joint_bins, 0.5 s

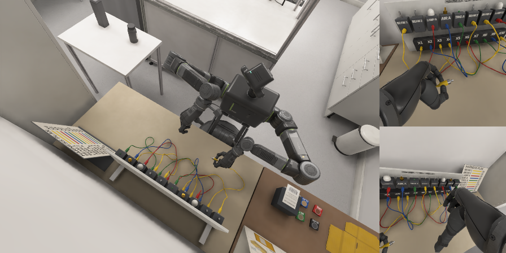R joints 152 43 -98 108 -86 96 -79, 471 -177 322, 16 23 -96, 82 -58 0, 67, tips 0 -27 114, 17 67 108, 6 43 74, -10 41 66, -21 39 59. L joints 112 37 -99 133 -130 68 -53, 442 7 77, 6 -53 -85, -99 -16 2, 1, tips 18 -35 106, 19 -57 108, 7 -45 62, -10 -42 56, -22 -42 51. Torso joints 173. Base. Camera 815 -55 1105, -42 -16 -89, -52 85 9

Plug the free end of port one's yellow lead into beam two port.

128 128 128 128 128 128 128 177 128 128 128 128 128 128 128 128 128 128 128 128 128 128 128 137 116 134 112 145 176 175 1 128 128 128 128 128 128 128 128 128 128 128 128 128 128 128 128 128 128 128
